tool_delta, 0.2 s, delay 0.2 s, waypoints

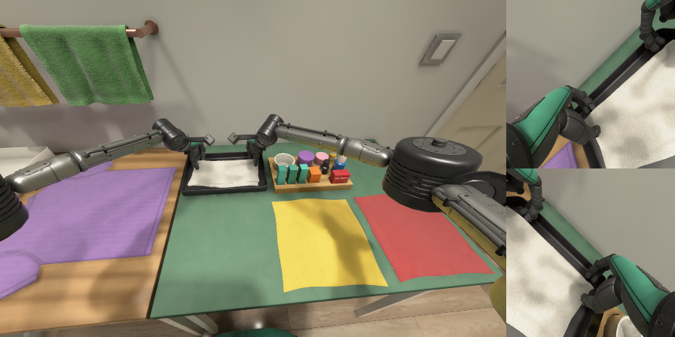R 9 470 532, 0 100 -1, -27 1 96, 31, tips 15 24 124, 24 70 126, 6 70 126, -10 40 66, -21 39 60. L -199 472 515, -1 100 -1, -8 -1 -100, 31, tips 15 -24 125, 23 -70 125, 6 -70 125, -10 -40 66, -22 -39 60. Base. Head -5 36. Camera 1282, 1 70 72, 100 -1 0

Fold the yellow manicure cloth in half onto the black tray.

R500500489499501500501t500501500i500499500m500500500r500500500l501500499 L500500490500501500501t500500500i500500500m500500500r500500500l500500498 E501495
